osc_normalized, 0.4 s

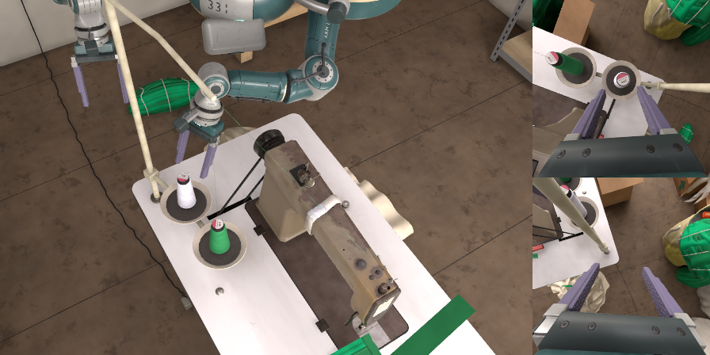R 326 -237 327, 35 15 -93, 38 -92 0, 80. L 415 -3 270, 31 -18 -94, -31 -95 8, 58. Camera 1067 298 1268, -55 -11 -83, -24 97 4

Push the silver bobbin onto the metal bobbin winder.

[0.000, 0.000, 0.000, 0.000, 0.000, 0.000, -1.00, -0.079, 0.061, 0.084, -0.059, 0.018, 0.160, 0.23]
